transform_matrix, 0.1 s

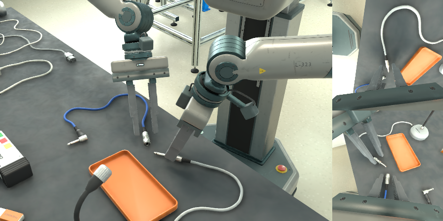R 600 44 35, 34 37 -87, 73 -68 0, 32. L 614 138 35, 12 -35 -93, 95 30 0, 32. Camera 1125 499 608, -64 -48 -60, -60 80 0
right matrix: 0.592 0.732 0.337 0.600 0.634 -0.681 0.366 0.044 0.498 -0.003 -0.867 0.035; gripper: 0.032
left matrix: -0.277 0.954 0.116 0.614 0.885 0.300 -0.355 0.138 -0.373 0.004 -0.928 0.035; gripper: 0.032

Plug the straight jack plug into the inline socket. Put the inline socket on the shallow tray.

right matrix: 0.592 0.731 0.340 0.600 0.632 -0.682 0.367 0.044 0.500 -0.002 -0.866 0.017
left matrix: -0.276 0.954 0.117 0.613 0.886 0.300 -0.355 0.137 -0.373 0.005 -0.928 0.017
